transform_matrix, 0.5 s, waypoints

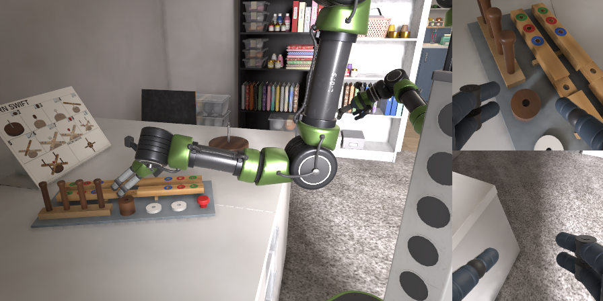R 482 -329 147, 68 -18 -71, -26 -97 0, 59, tips 0 -39 145, 12 37 146, -12 37 146. L 428 585 101, 57 42 -71, 59 -81 0, 58, tips 0 38 146, 12 -37 147, -12 -37 147. Base. Camera -390 728 511, 81 -45 -37, -49 -87 -1
right matrix: 0.682 -0.259 0.684 0.482 -0.183 -0.966 -0.183 -0.329 0.709 0.000 -0.706 0.147; gripper: 0.059; thumb: 0.000 -0.039 0.145; index: 0.012 0.037 0.146; middle: -0.012 0.037 0.146
left matrix: 0.570 0.591 0.570 0.428 0.420 -0.806 0.417 0.585 0.706 0.002 -0.708 0.101; gripper: 0.058; thumb: 0.000 0.038 0.146; index: 0.012 -0.037 0.147; middle: -0.012 -0.037 0.147
base: 0.000 0.000 0.000

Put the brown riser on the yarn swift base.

right matrix: 0.681 -0.259 0.685 0.482 -0.183 -0.966 -0.182 -0.329 0.709 -0.001 -0.705 0.146; gripper: 0.060; index: 0.012 0.038 0.146; middle: -0.012 0.038 0.146
left matrix: 0.570 0.592 0.570 0.439 0.420 -0.806 0.416 0.593 0.706 0.002 -0.708 0.035; gripper: 0.057
